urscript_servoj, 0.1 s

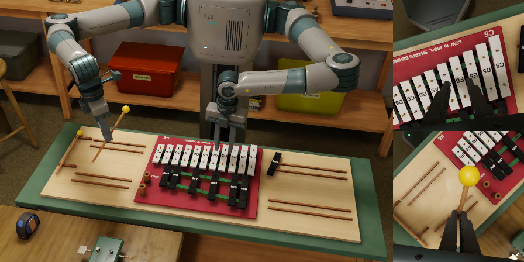R joints 96 44 -88 85 -79 96 95, 656 -297 1015, -8 10 -99, 80 60 0, 6. L joints 94 26 -100 114 90 -80 -100, 522 64 909, 0 -1 -100, 13 99 -1, 35. Torso joints 685. Base. Camera 1650 160 1909, -76 -13 -64, -18 98 1
servoj([1.6786, 0.7766, -1.5423, 1.4819, -1.3730, 1.6703, 1.6545]) # right
rq_move(243) # right
servoj([1.6450, 0.4526, -1.7476, 1.9831, 1.5698, -1.3993, -1.7502]) # left
rq_move(185) # left
set_torso([0.685])
set_base([0.000, 0.000, 0.0000])

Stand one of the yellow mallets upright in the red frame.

servoj([1.6027, 0.7096, -1.4650, 1.2798, -1.1793, 1.5971, 1.8128]) # right
rq_move(254) # right
servoj([1.6551, 0.6148, -1.7630, 2.0799, 1.5544, -1.4074, -1.8499]) # left
set_base([0.000, 0.000, -0.0001])
